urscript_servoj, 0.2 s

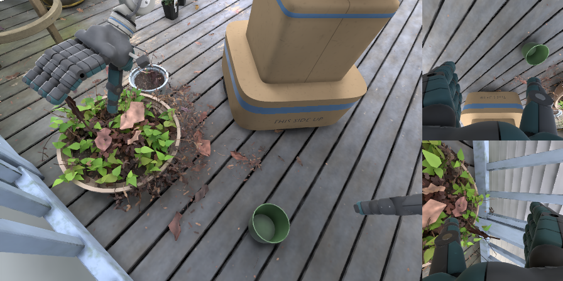R joints -45 77 114 -42 -49 147, 318 -695 326, 62 -55 -55, 39 -39 83, 156, tips 0 -96 181, 43 93 183, 14 93 183, -14 93 183, -43 93 183. L joints 73 -5 62 4 -116 115, 648 -2 321, -20 0 -98, 0 -100 0, 156, tips 0 97 180, 43 -93 183, 14 -93 183, -14 -93 183, -43 -93 183. Torso joints 24. Camera 708 -452 729, -51 12 -85, 12 99 6
servoj([-0.7830, 1.3487, 1.9814, -0.7313, -0.8524, 2.5724]) # right
rq_move(0) # right
set_thumb([0.000, -0.096, 0.181]) # right
set_index([0.043, 0.093, 0.183]) # right
set_middle([0.014, 0.093, 0.183]) # right
set_ring([-0.014, 0.093, 0.183]) # right
set_little([-0.043, 0.093, 0.183]) # right
servoj([1.2795, -0.0901, 1.0803, 0.0777, -2.0234, 2.0139]) # left
rq_move(0) # left
set_thumb([0.000, 0.097, 0.180]) # left
set_index([0.043, -0.093, 0.183]) # left
set_middle([0.014, -0.093, 0.183]) # left
set_ring([-0.014, -0.093, 0.183]) # left
set_little([-0.043, -0.093, 0.183]) # left
set_torso([0.024])

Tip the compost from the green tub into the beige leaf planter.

servoj([-0.7805, 1.3416, 1.9799, -0.7333, -0.8582, 2.5415]) # right
set_index([0.043, 0.093, 0.184]) # right
set_middle([0.014, 0.093, 0.184]) # right
set_ring([-0.014, 0.093, 0.184]) # right
set_little([-0.043, 0.093, 0.184]) # right
